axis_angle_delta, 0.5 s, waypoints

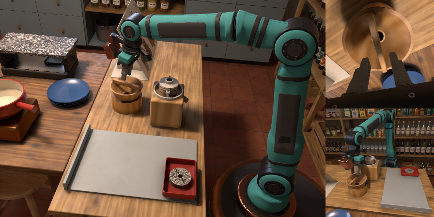R 759 -29 165, 18 -1 -98, 4 100 0, 34. Camera 289 908 860, 23 -73 -64, -94 -35 5

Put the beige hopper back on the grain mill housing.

position: 0.2 0.0 -4.6; rotation: 0.04 1.00 0.00 10.5
